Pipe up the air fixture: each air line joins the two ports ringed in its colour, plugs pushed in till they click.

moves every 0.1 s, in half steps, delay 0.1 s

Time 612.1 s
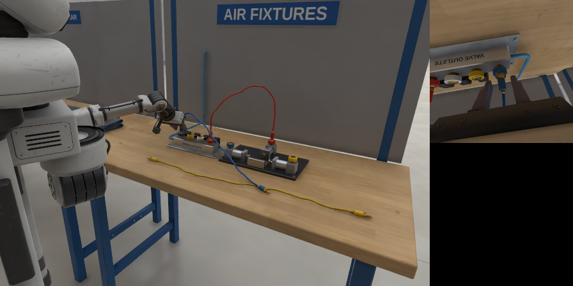C521 R463602566530568567409500541040e374575472

R485484456494496499500
R489486437489494499500
R495488425480490498500
R504496415473486495500e494476492
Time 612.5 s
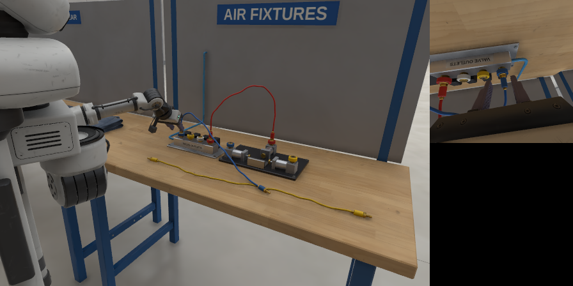C521 R460599554528571564407503537040e369573468

R514502408469484496500e500474497
R520506403466482496500e507476502
R526508403463482496500e513480507
R532508408463482496500e521484514
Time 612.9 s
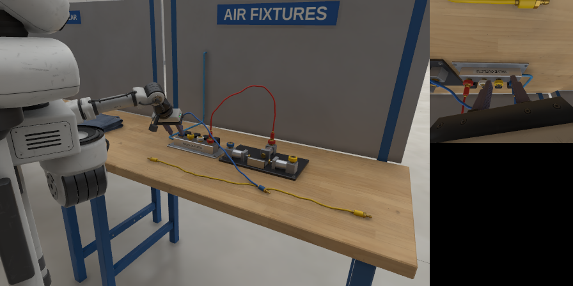C521 R462599537524582552404512526040e369569467

R540508412463482496500e528486519
R551508416463482496500e538488526
R561508422463482496500e548494531
R566508425463482496500e550496532
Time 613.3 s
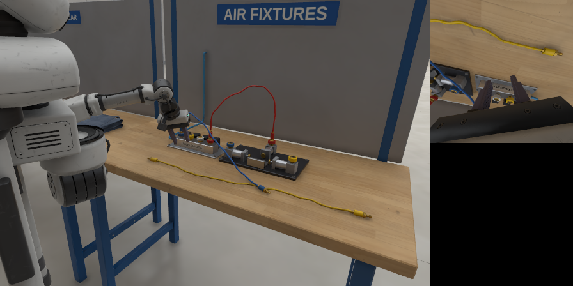C521 R473601516522593530402521506040e377565473

R567506427465482494500e555498531
R567504427465482494500e554502529
R568506428465482494500e555506528
R568506428463482496500e557512527
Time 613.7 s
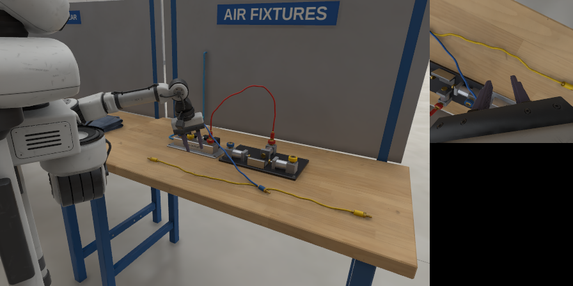C521 R485602502523597511404524489040e386565477

R568504428465482494500e554514524
R568502428465482494500e552514520
R570504430465482494500e553518519
R573504435465482494500e555522518
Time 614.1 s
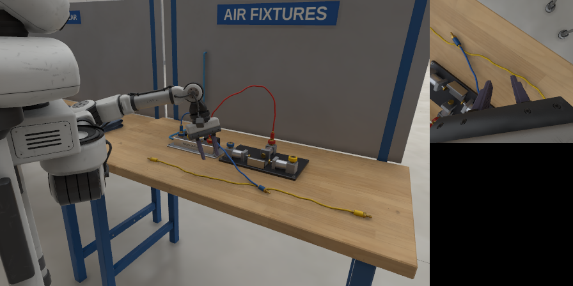C521 R502603485527595486408521467040e400569484

R577502442465482494500e559524517
R582500456465482494500e561530516
R587500465467482493500e567532514
R592502471465482494500e569532510
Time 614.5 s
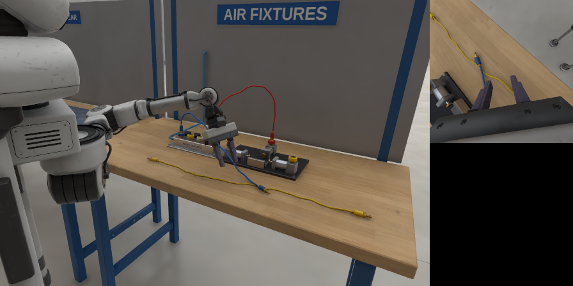C521 R519603474534588466414514451040e414574487

R592504478466482496500e569530510
R582508484471484495500e559532504
R567512488475486494500
R547520491482490496500
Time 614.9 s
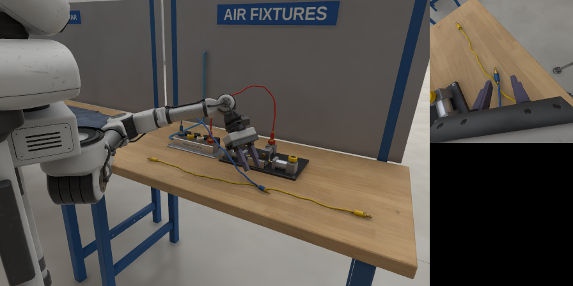C521 R538605469541577451421503438040e427581488

R528524493489494499500
R513520497
R503514500499498498500
R500508500
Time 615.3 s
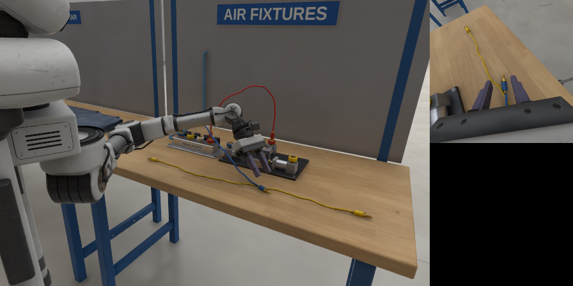C521 R543609468544573448424500435040e429585488

hold
hold
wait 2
R502508499500502500481
R502516496500504500500
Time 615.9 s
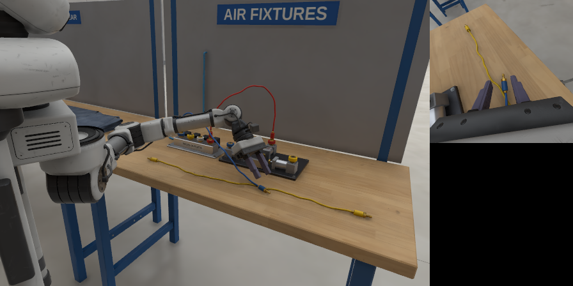C521 R543610468545573448424500435040e429586487

R503526495500506500500
R503530495500506500500
R503532495500504500500
R502530496500504500500
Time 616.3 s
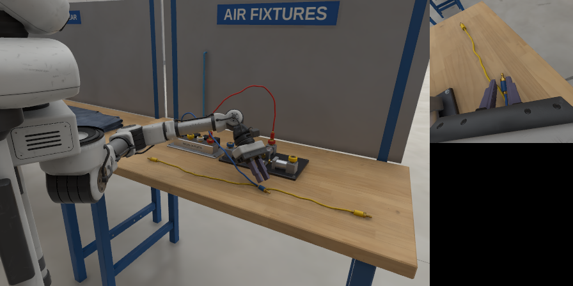C521 R544615467543573446422500438021e430589487

R500522497e502508499
R499514498e497500500
R495504497
R488502491
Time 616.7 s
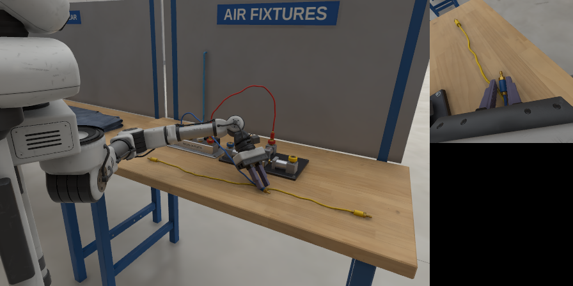C521 R544620467542573445421500439021e431591487

R486500488
R487500490
R491504492
R496510498
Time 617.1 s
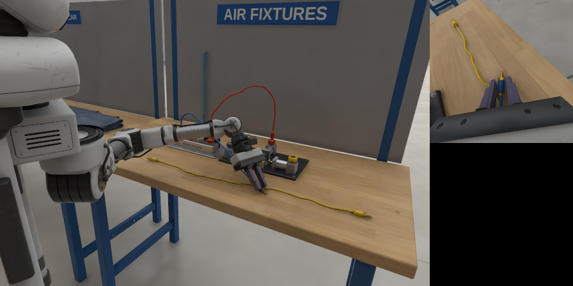C521 R541620465542573445421500439021e427591487

R500512500
R500510500
hold
hold
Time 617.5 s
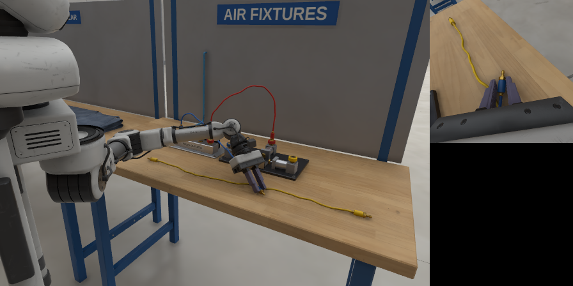C521 R541622464542572445421500439021e427592487

R500504500500500500479
hold
hold
hold
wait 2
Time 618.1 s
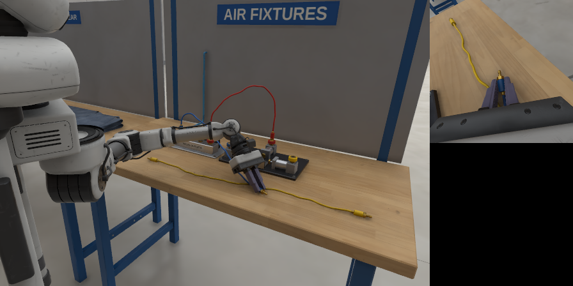C521 R541622465542572445421500439014e427593487

hold
hold
hold
hold
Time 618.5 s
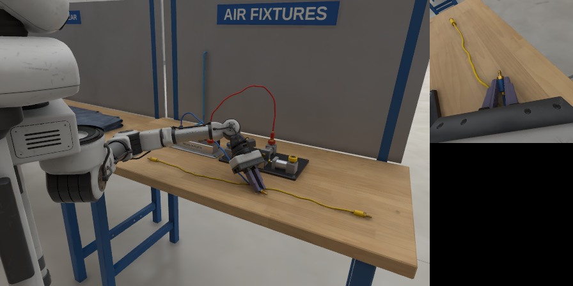C521 R541622465543572445421501439014e427593487

hold
hold
hold
R499496498
R497486500501502502500
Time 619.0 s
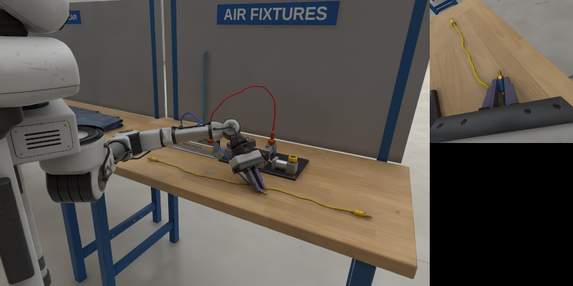C521 R541622464542572445421500439014e427592487

R498472504506504501500
R496464508511506501500
R494460518518510501500e508454504
R490460526524514501500e502444503
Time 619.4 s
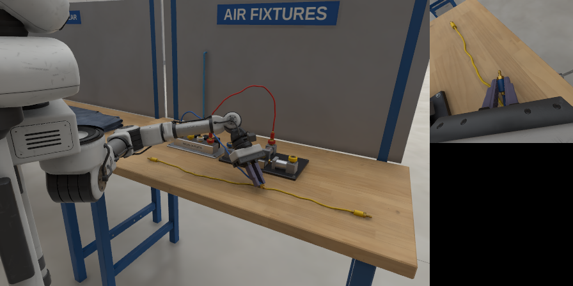C521 R540615466539577449418504443014e428586487

R488462533528516501500
R486466537532518502500
R485466540534518501500
R484468541534518501500
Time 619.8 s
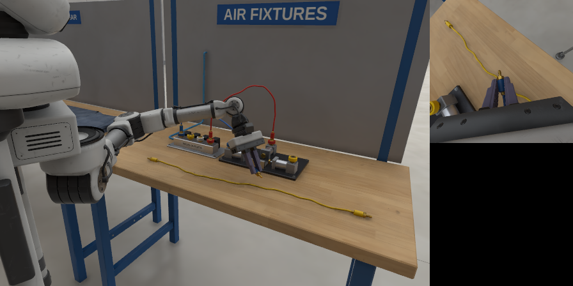C521 R537607474533587464411515456014e430575488

R483472544532518502500
R483476546532520502500
R483480549534520501500e493458495
R481482550534518501500
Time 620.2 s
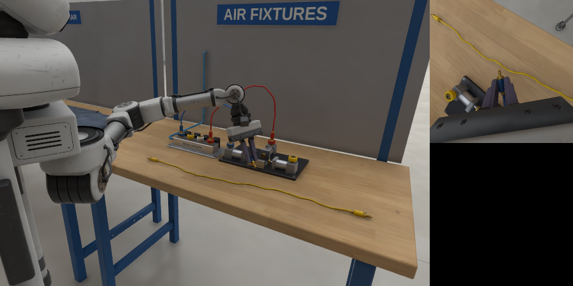C521 R533601484528594482406523474014e429566487

R481484550534518501500
R482484552532518502500
R482482552532518502500
R482482552534518501500e482470494
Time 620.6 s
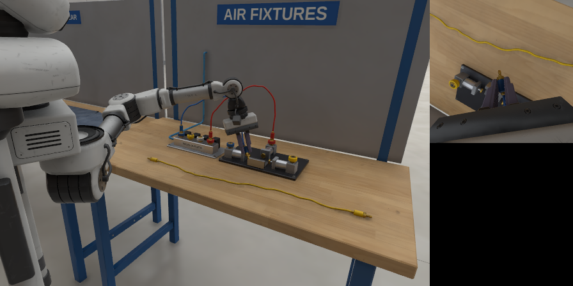C521 R529598495525597502403525493014e426560486

R482482552534520501500
R482480552534520501500
R484480551534518501500
R484480551534518501500
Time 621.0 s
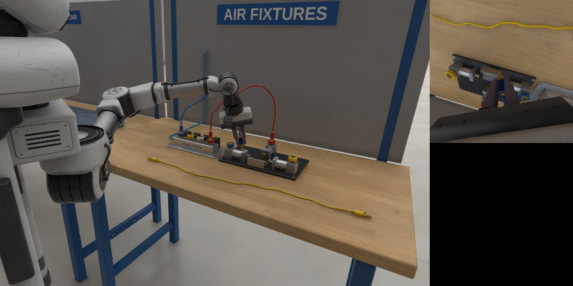C521 R526594505526594520404524511014e423556485

R484482551532518502500e474482493
R484484551532518502500e471482492
R482486552534518501500e468492495
R482488552534520501500e465496494
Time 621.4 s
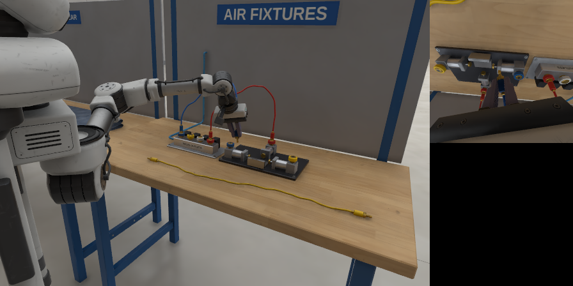C521 R522590517529586542406516532014e416552483

R482492552534520501500e465498494
R484496551531518501500e466502496
R487502546528516501500e470508498
R490508539526514500500e473510498
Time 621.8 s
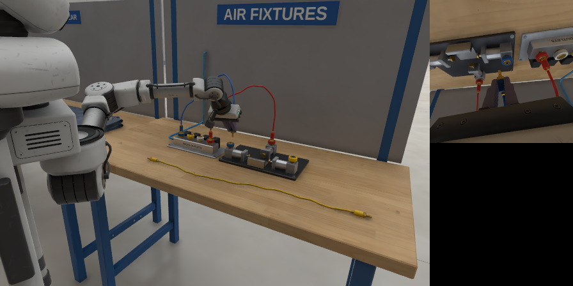C521 R518589528534575556412505547014e409553482

R491514527520510500500
R494516518513508500500
R496516508
R500514503
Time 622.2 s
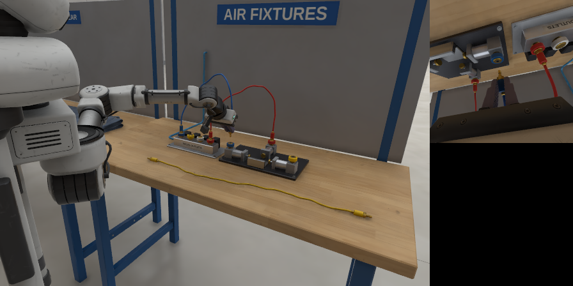C521 R517592532538569562415500552014e405555482

hold
hold
hold
hold
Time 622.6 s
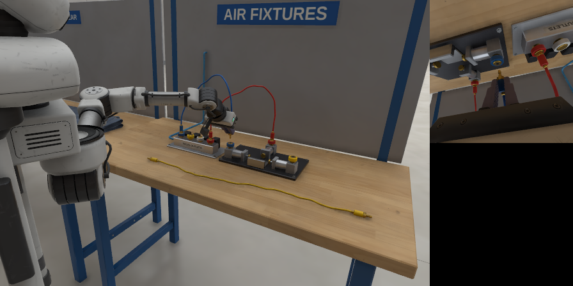C521 R517593532538569562415500552014e406556482

hold
hold
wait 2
R500506500
R502510499
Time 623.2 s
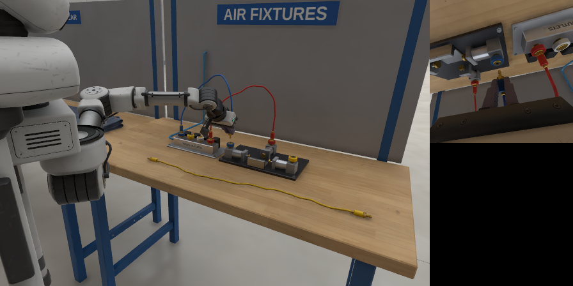C521 R517593532538569562415500552014e406556483

R502516499
R503520500
R503522500
R500522500e500502500
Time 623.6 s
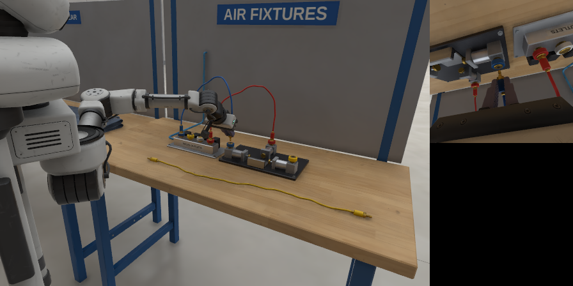C521 R518597532538569562415500552014e406558483

R499522498e497502500
R499524498
R500530500
R500534500
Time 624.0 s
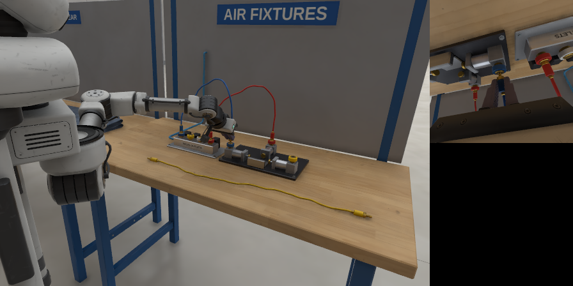C521 R518600532538568562415500552014e406560483

R500538500
R500544500
R500538500495500504500
R499532498
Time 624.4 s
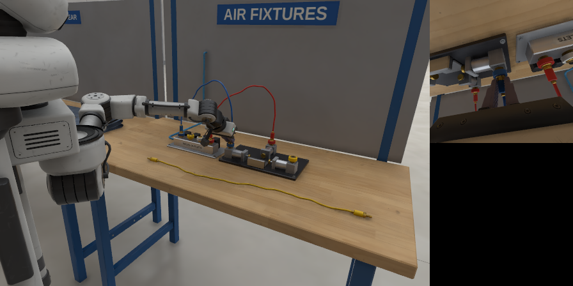C521 R518602532539567564415500552014e405561484

R499520498
R499508498
R499498498
R499492498e503486498
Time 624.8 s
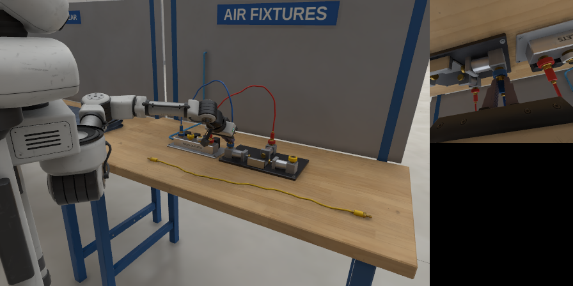C521 R518602532538568563415500552014e406561484

R499490498
hold
hold
hold
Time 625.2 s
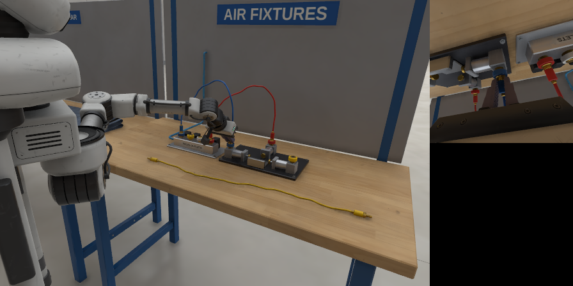C521 R518602532538569562415500552014e406560483

hold
hold
R499490498502500499526
hold
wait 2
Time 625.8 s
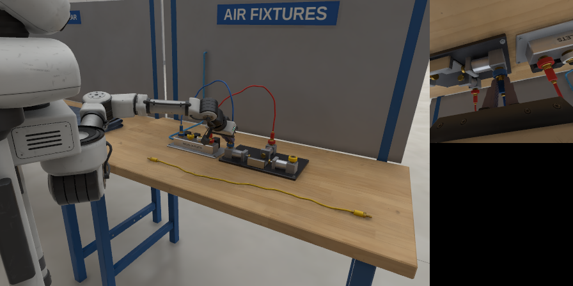C521 R518601532538569562415500552022e406560483

hold
hold
hold
hold
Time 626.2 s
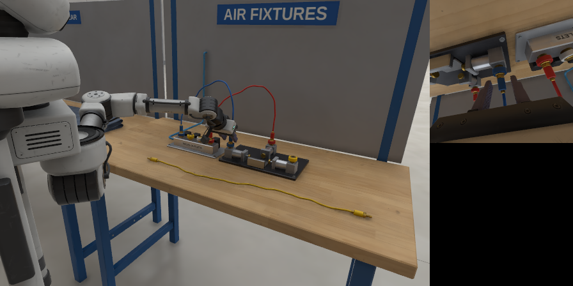C521 R518601532538569562415500552040e406559483

R495498494
R492494486
R484488477500502503500
R478484469498504504500
